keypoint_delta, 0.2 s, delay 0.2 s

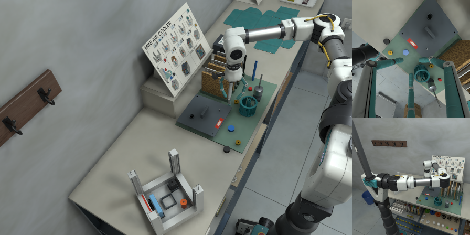R 186 1011 915, 3 100 0, 29 -1 96, 52, tips 0 -33 199, 28 16 200, -28 16 200. Base. Camera 1217, -5 78 63, 100 7 0

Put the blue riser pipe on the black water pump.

R568494618495500507501500496t500500500i500500500m501500500 B500500500
